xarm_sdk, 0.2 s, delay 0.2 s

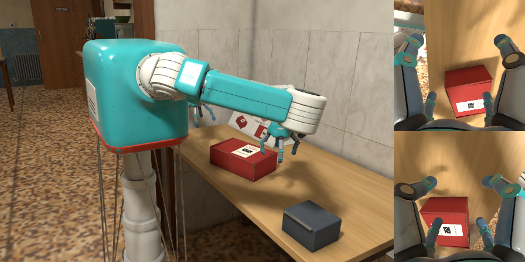R 455 -209 166, 12 11 -99, -83 56 -4, 86, tips 0 -50 123, 50 0 123, 0 50 123, -50 0 123. L 368 253 166, 15 -6 -99, 57 82 3, 123, tips 0 68 123, 69 0 123, 0 -68 123, -69 0 123. Base. Camera -243 -997 607, 41 85 -34, 90 -43 -1
right.set_servo_cartesian([455.2, -208.8, 165.6, -177.5, 9.1, -123.8])
right.set_gripper_position(579)
right.move_thumb(0.0, -49.6, 122.9)
right.move_index(50.0, 0.0, 123.0)
right.move_middle(0.0, 49.7, 123.2)
right.move_ring(-50.3, 0.0, 123.3)
left.set_servo_cartesian([368.2, 253.4, 165.6, 178.1, 9.0, 144.9])
left.set_gripper_position(830)
left.move_thumb(0.0, 68.2, 123.2)
left.move_index(69.0, 0.0, 123.3)
left.move_middle(0.0, -68.3, 123.1)
left.move_ring(-68.8, 0.0, 123.3)
base.move(0.0, 0.0, 0.0)

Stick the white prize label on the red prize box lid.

right.set_servo_cartesian([454.9, -211.4, 165.9, -178.0, 9.5, -123.8])
right.set_gripper_position(582)
right.move_index(50.5, 0.0, 123.1)
right.move_ring(-50.5, 0.0, 123.3)
left.set_servo_cartesian([368.5, 253.9, 165.3, 178.1, 9.0, 144.9])
left.move_thumb(0.0, 68.8, 123.1)
left.move_index(69.1, 0.0, 123.3)
left.move_middle(0.0, -68.7, 123.8)
left.move_ring(-68.8, 0.0, 123.4)
base.move(-0.2, 0.0, 0.0)
